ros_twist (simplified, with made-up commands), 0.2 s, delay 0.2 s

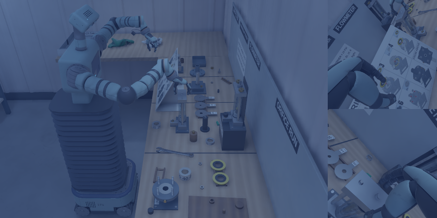R 595 -127 232, -1 0 -100, 100 0 -1, 58, tips 12 4 104, 20 75 106, 6 75 106. L 403 284 317, 0 0 -100, -87 49 0, 17, tips 12 -19 104, 12 -59 105, 6 -37 62. Base. Camera 595 -1632 1148, -6 82 -56, 100 4 -4

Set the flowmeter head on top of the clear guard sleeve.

right_twist: {linear: {x: -0.001, y: -0.001, z: 0.003}, angular: {x: 0.00, y: 0.00, z: 0.00}}
right_gripper: {position: 0.058}
right_thumb: {thumb_x: 0.000, thumb_y: 0.000, thumb_z: 0.000}
right_index: {index_x: 0.000, index_y: 0.000, index_z: 0.000}
right_middle: {middle_x: 0.000, middle_y: 0.000, middle_z: 0.000}
left_twist: {linear: {x: 0.000, y: 0.000, z: 0.000}, angular: {x: 0.00, y: 0.00, z: 0.00}}
left_gripper: {position: 0.017}
left_thumb: {thumb_x: 0.000, thumb_y: 0.000, thumb_z: 0.000}
left_index: {index_x: 0.000, index_y: 0.000, index_z: 0.000}
left_middle: {middle_x: 0.000, middle_y: 0.000, middle_z: 0.000}
cmd_vel: {linear: {x: 0.000, y: 0.000}, angular: {z: 0.00}}
